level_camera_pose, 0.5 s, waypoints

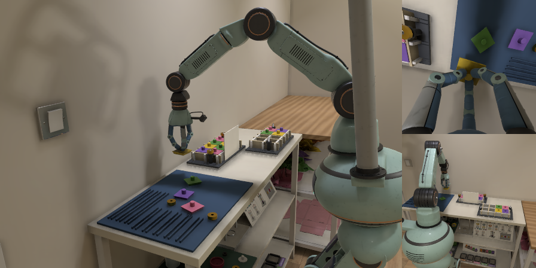R -90 400 1227, 0 100 0, -71 0 -71, 10, tips 0 -13 146, 11 6 146, -11 7 146. Base. Camera 537, -1 28 96, 100 4 0
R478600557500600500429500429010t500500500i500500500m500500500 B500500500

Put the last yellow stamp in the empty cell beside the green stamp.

R511589590500600501432501426000t500514493i482490488m518490488
